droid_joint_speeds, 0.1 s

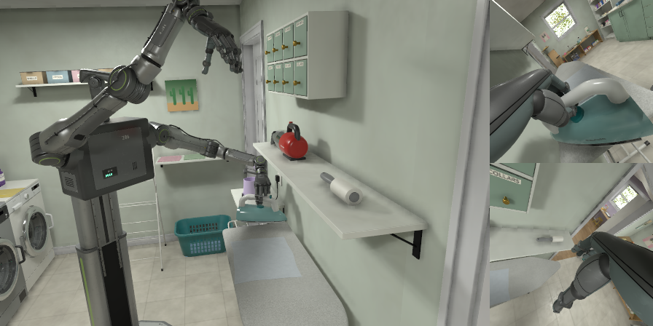R joints 122 7 35 14 -115 27, 709 44 1734, 0 0 -100, 100 0 0, 114, tips 18 -13 147, 25 124 148, 5 125 149, -15 125 145, -33 123 122. L joints -9 68 77 128 -67 -90, 443 625 1030, 17 -25 -95, -54 78 -31, 0, tips 18 -53 144, 28 -66 147, 7 -62 145, -12 -51 67, -26 -50 60. Torso joints 932. Camera 1395 -790 1710, -57 78 -26, 81 58 -5

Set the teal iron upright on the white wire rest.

[0.00, 0.00, -0.02, 0.00, 0.02, -0.01, 0.00, 0.000, 0.000, 0.000, 0.000, 0.000, 0.000, 0.000, 0.000, 0.000, 0.000, 0.000, 0.000, 0.000, 0.000, 0.000, -0.71, 0.29, 0.18, 0.74, 0.44, -0.47, 1.00, 0.000, 0.000, 0.000, 0.000, 0.000, 0.000, 0.000, 0.000, 0.000, 0.000, 0.000, 0.000, 0.000, 0.000, 0.000, 0.000]
